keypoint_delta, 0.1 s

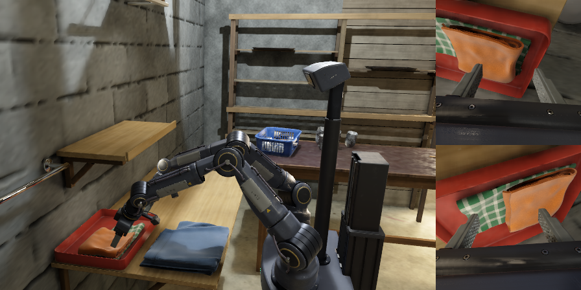R -306 668 1288, -48 84 -26, -16 -37 -92, 87. L -343 660 1105, -44 86 27, -18 21 -96, 75. Base. Camera 770, 1 27 96, 100 -2 0

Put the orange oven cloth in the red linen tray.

R539482498496497519494506506 L539485491495497484497502499
